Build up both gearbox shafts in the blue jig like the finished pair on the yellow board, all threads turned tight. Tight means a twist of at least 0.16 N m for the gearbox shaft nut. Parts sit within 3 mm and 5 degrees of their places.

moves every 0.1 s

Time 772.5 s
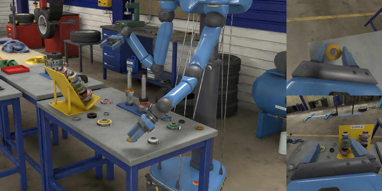C517 R439603853446531422418500557094e523643889 L484684677429567480472499596052e569620752

L500492518500506500500
L500489528500508500500
L501485535500510500500
L501481543500512500500
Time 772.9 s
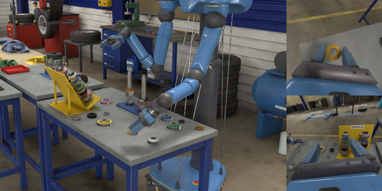C517 R439603853446531422418500557094e523643889 L484679690427567490486500599052e573627759

L501478548500513500500
L502478550500512501500
L503478550500511501500
L504478550500511500500
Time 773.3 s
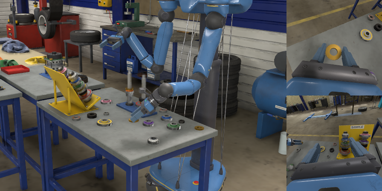C517 R439602853446531422418500557094e523643889 L485669712426567502503501600052e579635771

L504477550501510500500
L504477550501510501500
L504477550500510501500
L504477550500509500500
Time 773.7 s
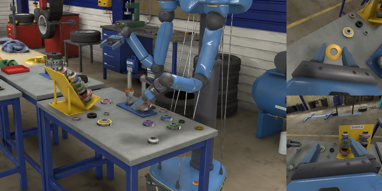C517 R439602853446531422418500557094e523643889 L487660733427567512517501599052e583639781

L505477550501509500500
L505477550501509500500
L505477549500509500500
L506477549500509500500
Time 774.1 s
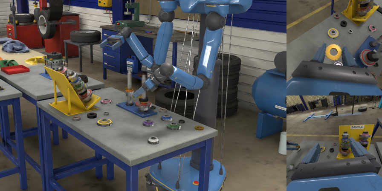C517 R439602853446531422418500557094e523643889 L490650755429568521529501596052e587642789

L506477550501509500500
L506478550501509500500
L507478549501509501500
L507478549501509501500
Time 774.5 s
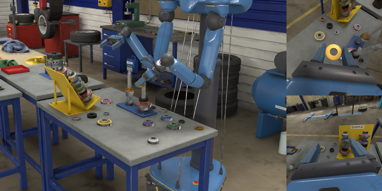C517 R439602854446531422418500557094e523643889 L493640776432567530541500591052e590643794

L507478550500509500500
L508480551500510500500
L508481550501509500500
L508484547501508500500
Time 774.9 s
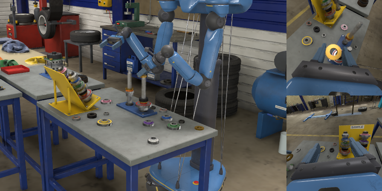C517 R439602854446531422418500557094e523643889 L496632798437567538552501585052e591643797

L508488543501508501500
L506493535500507500500
L505498525500505500500
L503502513
